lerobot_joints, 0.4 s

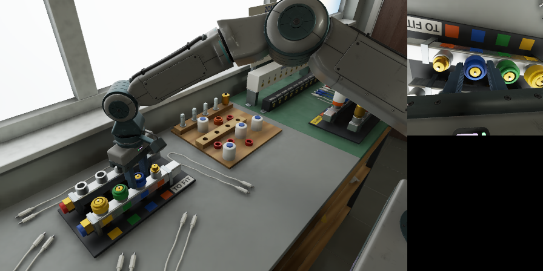R joints -6 62 38 67 -38 62 -151, 649 277 93, 1 0 -100, -29 96 0, 37. Torso joints 555. Base. Camera 188 502 571, 58 -58 -58, -71 -70 0
{"j1.pos": -6.2, "j2.pos": 62.4, "j3.pos": 37.5, "j4.pos": 67.4, "j5.pos": -37.9, "j6.pos": 61.5, "j7.pos": -150.9, "grip.pos": 33, "t1.pos": 555.1, "forward.pos": 0.0, "left.pos": 0.0, "turn_left.pos": 0.0}

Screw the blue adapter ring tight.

{"j1.pos": -8.5, "j2.pos": 61.1, "j3.pos": 32.8, "j4.pos": 67.3, "j5.pos": -33.3, "j6.pos": 60.2, "j7.pos": -129.5, "grip.pos": 26, "t1.pos": 555.1, "forward.pos": -0.1, "left.pos": 0.0, "turn_left.pos": 0.0}
